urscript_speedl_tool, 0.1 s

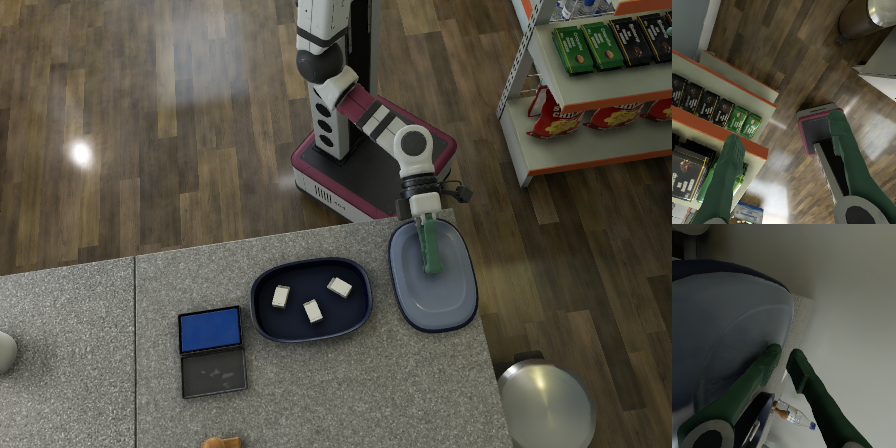R 127 956 341, 14 37 -92, 6 -93 -37, 9. L 631 871 808, 0 100 0, -60 0 -80, 100. Camera 997, -4 91 40, 100 4 0

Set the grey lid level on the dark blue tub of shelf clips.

speedl(in_tool([-0.003, -0.033, 0.009, 0.00, 0.00, 0.00]), a=5) # right
rq_move(253) # right
speedl(in_tool([0.000, 0.000, 0.000, 0.00, 0.00, 0.00]), a=5) # left
rq_move(0) # left
